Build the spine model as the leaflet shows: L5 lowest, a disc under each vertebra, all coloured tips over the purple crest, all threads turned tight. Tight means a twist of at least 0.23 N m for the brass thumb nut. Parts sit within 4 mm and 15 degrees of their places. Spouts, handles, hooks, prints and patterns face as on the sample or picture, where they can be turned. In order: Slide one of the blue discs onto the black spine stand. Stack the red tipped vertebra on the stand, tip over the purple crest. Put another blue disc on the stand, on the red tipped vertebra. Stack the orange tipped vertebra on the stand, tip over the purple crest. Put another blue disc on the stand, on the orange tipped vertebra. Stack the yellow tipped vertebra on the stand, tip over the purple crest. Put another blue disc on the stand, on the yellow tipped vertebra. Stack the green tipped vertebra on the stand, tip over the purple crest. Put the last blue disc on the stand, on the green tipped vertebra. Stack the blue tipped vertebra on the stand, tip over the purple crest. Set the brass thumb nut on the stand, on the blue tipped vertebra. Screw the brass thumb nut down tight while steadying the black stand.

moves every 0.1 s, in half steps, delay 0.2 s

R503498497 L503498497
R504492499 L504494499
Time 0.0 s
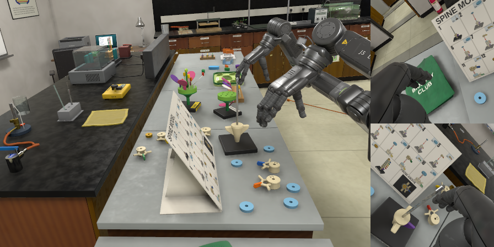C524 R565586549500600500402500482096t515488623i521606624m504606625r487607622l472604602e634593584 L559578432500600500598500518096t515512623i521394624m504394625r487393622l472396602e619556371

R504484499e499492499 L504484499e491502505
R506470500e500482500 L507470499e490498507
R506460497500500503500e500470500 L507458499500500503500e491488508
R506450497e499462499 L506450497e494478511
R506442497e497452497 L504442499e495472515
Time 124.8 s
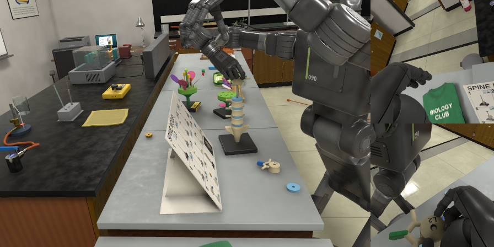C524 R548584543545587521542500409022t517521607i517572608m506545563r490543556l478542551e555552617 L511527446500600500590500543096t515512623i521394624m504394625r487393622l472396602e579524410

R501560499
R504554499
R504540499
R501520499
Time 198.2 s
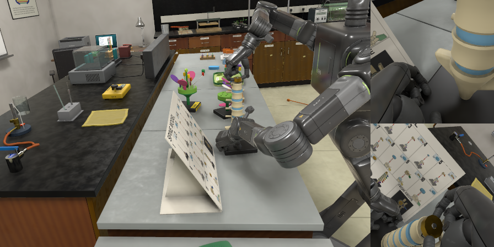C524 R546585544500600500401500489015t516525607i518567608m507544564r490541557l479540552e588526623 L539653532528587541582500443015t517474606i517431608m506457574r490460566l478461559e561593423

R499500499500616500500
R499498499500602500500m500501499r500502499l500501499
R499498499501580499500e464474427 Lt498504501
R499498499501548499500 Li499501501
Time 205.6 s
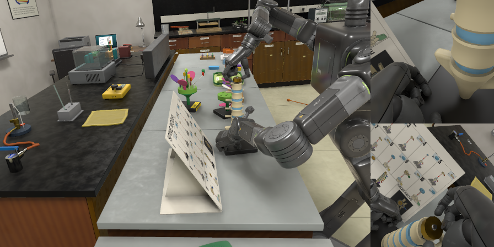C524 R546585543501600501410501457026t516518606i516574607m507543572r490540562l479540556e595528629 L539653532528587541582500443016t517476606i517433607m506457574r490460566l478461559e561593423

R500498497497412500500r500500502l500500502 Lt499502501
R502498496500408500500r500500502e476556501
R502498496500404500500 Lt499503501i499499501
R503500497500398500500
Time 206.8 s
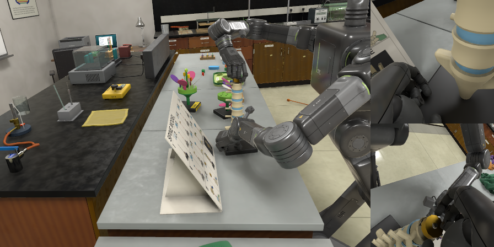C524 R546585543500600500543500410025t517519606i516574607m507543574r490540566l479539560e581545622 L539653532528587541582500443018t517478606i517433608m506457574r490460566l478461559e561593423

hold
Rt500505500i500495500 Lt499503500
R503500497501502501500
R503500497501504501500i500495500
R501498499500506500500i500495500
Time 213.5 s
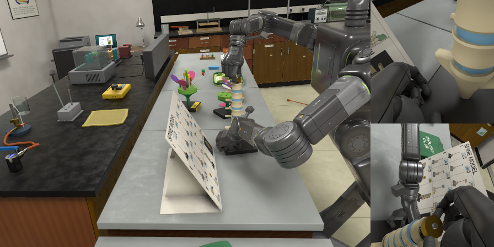C524 R546585543500600500445500416015t517525607i517567608m507544569r490540562l479539556e596537632 L539653532528587541582500443014t517474607i517432608m506457574r490460566l478461559e561594423

R500498497500592500500e478450474
R500498497500592500500m500500497r500501497l500501498
R499498499500596500500
R499498499500606500500e432446421
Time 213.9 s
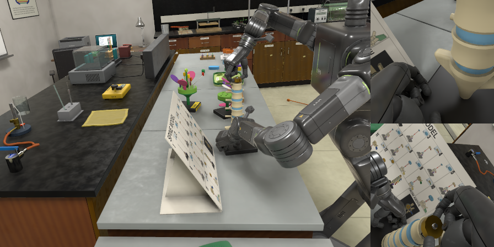C524 R546585544500600500404500473015t516525607i517567608m507544565r490540558l479540553e593529628 L539653532528587541582500443015t517474606i517432608m506457574r490460566l478461559e561593423

R497498497500612500500t502512495m500501498r500501499l500501499 Lt499501501
R497498497501616499500e426448388
R497498497503610500500 Lt499502501
R497498497503588500500r499501499l500501499
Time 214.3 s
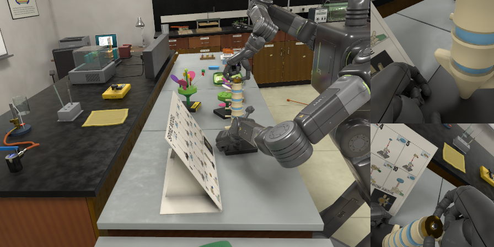C524 R547585544500600499412501548016t516525607i517567608m507545563r490541557l478541552e579519611 L539653532528587541582500443014t517474606i517432608m506457574r490460566l478461559e561593423

R497498497501560499500e475478441
R497498497501532499500
hold
Li500500499
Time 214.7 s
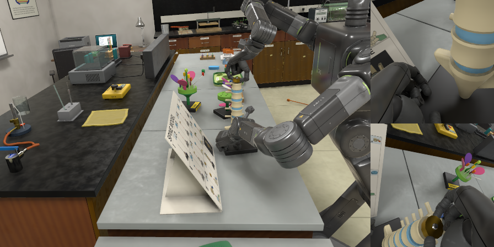C524 R547585544500600500435500576016t516525607i517567608m507545563r490542556l478542551e573514598 L539653532528587541582500443014t517474606i517432608m506457574r490460566l478461559e561593423

hold
Rt503510496i502490495r500501500 Lt500503501
R496498498t501504498i501495498
R494498497499498499500t500499500i500501500r500499500 Li500500501
R494498497499490499500r500499500
R496498498500480500500t500498500i500502500 Lt499504502
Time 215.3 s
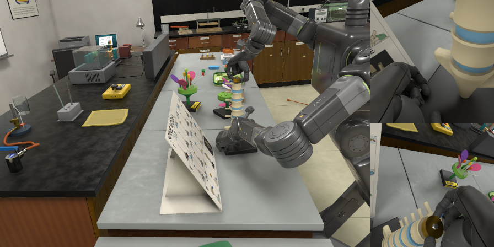C524 R546585543500600500435500576016t515524607i517567608m507545563r490542556l478542551e573514598 L539653532528587541582500443014t517474606i517432607m506457574r490460566l478461559e561593423

R500498500501456499500t500498500i499502500
R501498501501432499500t500496500i499505500m500500501
R501500501500410497500t499494499i499506499m500499505r500499504l500499501e548524581
R503500503499398499500t499495499m500500506l500498503
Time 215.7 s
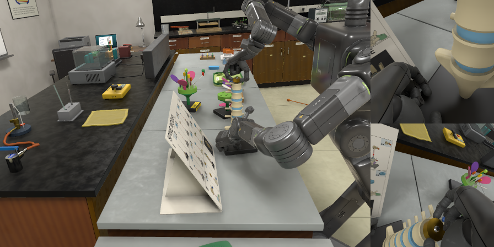C524 R545585543500600500416500554022t515521607i517570608m507545563r490542556l478542551e576516605 L539653532529587541582500443015t518474606i517433608m506457574r490460566l478461559e561593423

R504498502500392500500t501497499m500500506r500499507l501498506 Lt498503501
R503498500500392500500t502501500m500500506l501499503e570554590 Li499498500
R501498499500396500500t502502500r500500504l501498503 Lt498502500
R500498497499402501500t500502500m499499503r500500502l501499503
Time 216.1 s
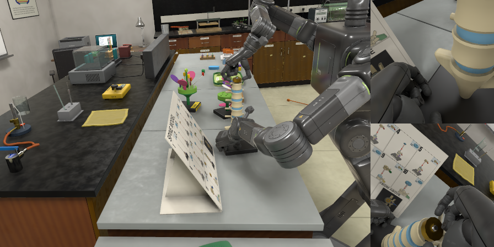C524 R546585544501600501401501485028t516517607i516575608m507544571r490540563l478540556e589525623 L539653532529587541582500443015t517475606i517432608m506457574r490460566l478461559e561593423

R502498496497408500500r500500502e537532534 Lt499501500
R502498496497412500500t500501500m500500501l500500502
R500498497499414501500e501536510 Lt499502500
R500498497500410500500l500500501e476562501 Li500500501
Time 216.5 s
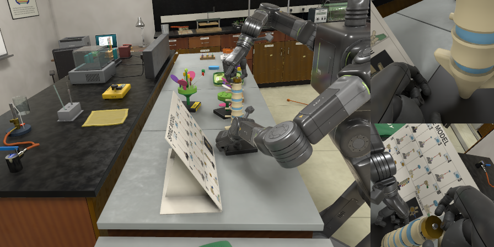C524 R546585543500600500431501428025t516519607i516575608m506543574r490540566l479539559e597532631 L539653532528587541582500443016t517475605i517431607m506457574r490460566l478461559e561594423

R501498499500404500500
R503500497500398500500
R503498494500394500500
R504498493500406500500 Lt499502501
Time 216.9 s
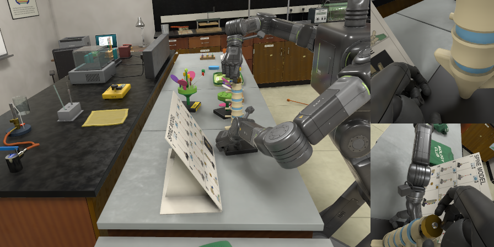C524 R546585543500600500489500401025t516519607i516575608m506544574r490540566l479539560e590542630 L539653532528587541582500443017t517476605i517432607m506457574r490460566l478461559e561594423

R503498494497426500500 Li499499502
R503498497500456500500
R504498499500482500500
hold
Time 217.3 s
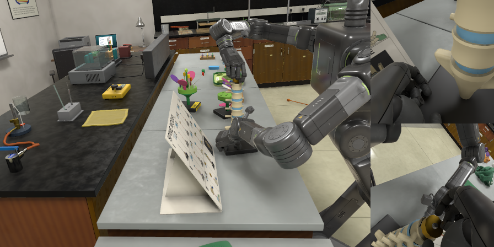C524 R546585543500600499541499409025t516519607i516575608m506544574r490540566l479539560e581546622 L539653532528587541582500443017t517477606i517433608m506457574r490460566l478461559e561594423

R503498500500500500500
Lt499502500i499498501
Rt500503500i500496500
Rt501504500i501495500
R501498499501504501500i501495500 Lt499502501
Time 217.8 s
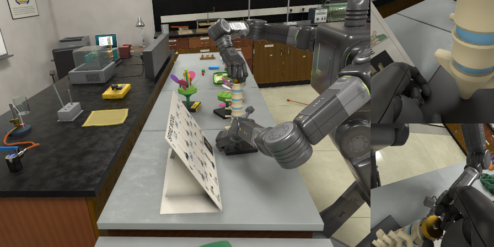C524 R546585543500600499543499410025t516519607i516575608m506544574r490540566l479539560e580546622 L539653532528587541582500443018t517477606i517433608m506457574r490460566l478461559e561594423

R501498499501506501500t500502500i500495500 Lt499503501
R501498499500514500500i500495500
R500500500500530500500t500503500i500501500
R500500500500554500500t500501499i500498499e536490530 Lt499504502i499497501
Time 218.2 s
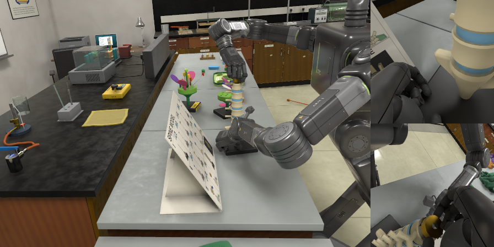C524 R546585543500600500540500408018t517523607i517569608m506544574r490540566l479539560e581545623 L539653532528587541582500443018t517478606i517432608m506457574r490460566l478461559e561594423

R499500501500582500500t500505498i501493497m500500497r500500498l500501498 Lt499502500
R500498500500600500500t501509497i502488496r500500497l501500497e561470539 Lt499504502
R501498501500602500500t501510497i502488495m500500497r500500497l501500497 Lt499502500
R501498501499594501500t501511497i502488496m500500497r500500497l501501497e543460517 Lt500502500
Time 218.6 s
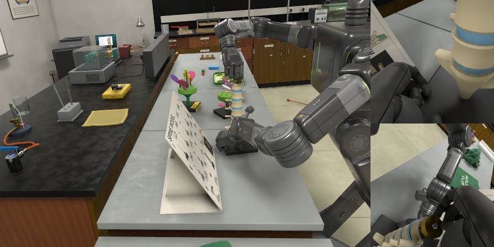C524 R546585543500600500497500400016t517525606i517568607m506544573r490540565l479539558e590542630 L539653532528587541582500443020t516479606i517432608m506457574r490460566l478461559e561593423

R500498500499590501500i502488495m500500497r500500497l501500498
R501498499500590500500m500500497r500500497l500500498 Lt501502500
R501498499500590500500t500511496m500500497r500500497l500500498 Lt500502500
R500498497500592500500e474458472 Li499499501
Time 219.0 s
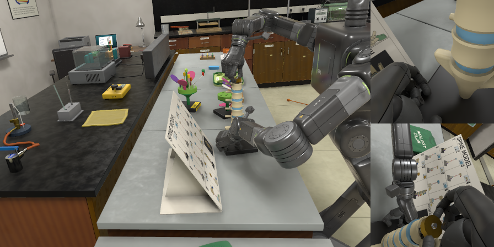C524 R546585544500600500436500423016t518525607i517567608m506544569r490540561l479540555e596535632 L539653532528587541582500443021t517480606i517431608m506457574r490460566l478461559e561594423

R500500497500592500500m500500497r500501498l500501498 Lt500501500
R499500496500598500500e441448437
R499500496500606500500 Lt501501500
R497500497501614499500i502488495m500501498r500501499l500501499
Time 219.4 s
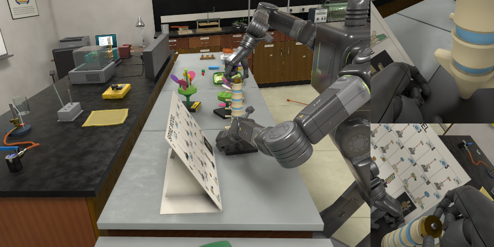C524 R546585544500600500403500476016t518525607i517567608m506544565r490541558l479540552e589526624 L539653532528587541582500443022t517481606i517431608m506457574r490460566l478461559e561593423

R496498496501616499500e425454390 Lt502500500
R496498496503606500500 Lt500495500i500500501
R496500496503584500500r499501499e458472416 Lt500493500
R497500497503556500500 Lt499494500i500501501
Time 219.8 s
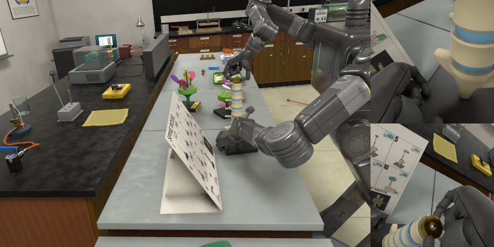C524 R546585544500600499418500558017t516524607i517567608m506545563r490542557l478541551e576517605 L539653532528587541582501443022t518480606i517431608m506457574r490460566l478461559e561593423

Re491486470 Lt499497501
R496500498501508499500 Lt499498500
Lt499498500
Lt499498499i500502501
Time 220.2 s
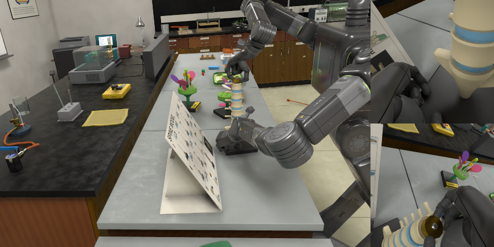C524 R547585544499600500435499576017t516525607i517567608m506545563r490542556l478542551e573514598 L539653532528587541582501443016t518475607i517431608m506457574r490460566l478461559e561594423

Rt502509497i502491496
Rt501503499i501497499
R494500497499498499500t500499500i500501500 Lt500501500
R494500497499488499500t500498500 Li500502500
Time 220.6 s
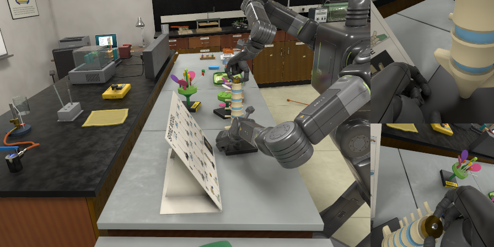C524 R547585544499600500435499576017t516524607i517567608m506545563r490542556l478542551e573514598 L539653532528587541582501443014t517473606i517431608m506457574r490460566l478461559e561594423

R497500500501476499500i499503500 Lt500501501
R500500503501452499500t500498500i500503500
R501498501501426499500t499495500i499506500m500500502r500499501l500499501
R503498503500406497500t498495500m500499506r500499504l500499504e552528588
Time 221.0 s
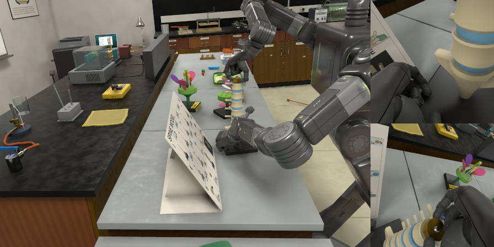C524 R545585543499600500427499568020t516522607i517569608m506545563r490542556l478542551e575515602 L539653532528587541582501443014t517474606i517432608m506457574r490460566l478461559e561594423

R504498502499396499500t499496499l500499503
R504498502500390500500i500501499m500500506r500499507l501499506e573548599
R503498500500392500500t501501499m500500506l501499504
R501498499500398500500t501502500r500500504l501499504 Lt500501500
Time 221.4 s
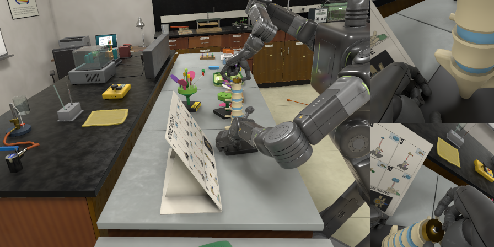C524 R545585543500600500400501509027t515517607i516575608m506544569r490541560l478540555e586523620 L539653532528587541582500443014t517474606i517433608m506457574r490460566l478461559e561593423

R500498497499404501500t501502500r500500502 Li499500500
R500498497499408501500e534536534
R500498497497410500500
R502498496499412499500e495542510 Li499499500
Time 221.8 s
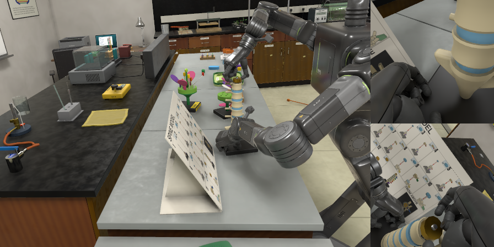C524 R546585543500600501423501436025t516519606i516575607m506544574r490540566l479539559e596532631 L539653532528587541582500443015t517475606i517433608m506457574r490460566l478461559e561593423

R502498496500410500500e476560501
R503498497500404500500 Lt499500501
R503500497499398501500
R503498497499396501500 Li499499501
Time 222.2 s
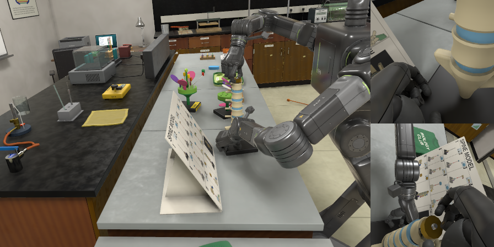C524 R546586543501600501476501403025t516519606i516575607m506544574r490540566l479539559e592541631 L539653532528587541582500443015t517474606i517433607m506457574r490460566l478461559e561594423

R504498496500410500500
R503498494500432500500
R503498497500462500500
R503498500500484500500 Lt499501502
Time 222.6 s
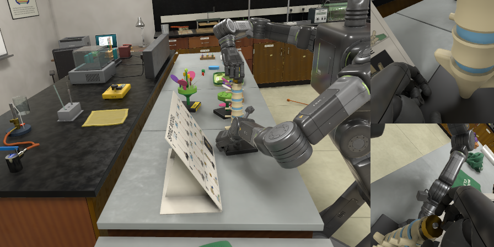C524 R546585543500600500532500405025t516519606i516575607m506544574r490540566l479539559e582546623 L539653532529587541582500443014t517474606i517432608m506457574r490460566l478461559e561594423

hold
hold
Lt499501501i499499500
R500500497500502500500t501504500i501495500
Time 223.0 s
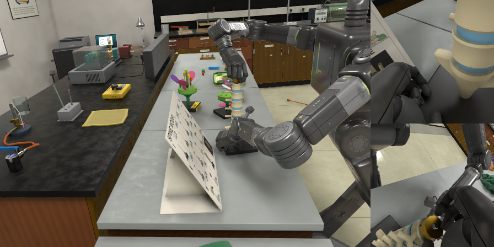C524 R546585543500600500543500410025t516519606i516575607m506544574r490540566l479539559e580546622 L539653532529587541582500443014t517474607i517432608m506457574r490460566l478461559e561593423

hold
R501498499500504500500i500495500 Lt499502501
R503498500501508501500t500502500i500495500
R503498500501518501500t499497500e514492512
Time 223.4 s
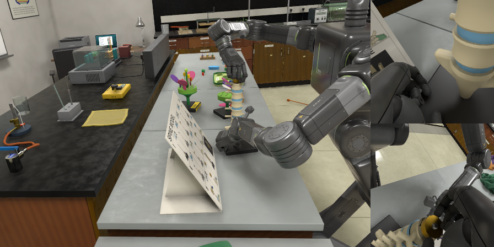C524 R546585543500600500542499409019t517522606i517570607m506544574r490540566l479539559e580546622 L539653532529587541582500443014t518474607i517432608m506457574r490460566l478461559e561593423

R500498500500534500500t500501499i501497499 Lt498502501
R500498500500558500500t501506498i501493497m500500497r500500497l500500498
R500500503500588500500t501511497i502489495l501500497e555482539
R501498501500602500500m500500497r500500497
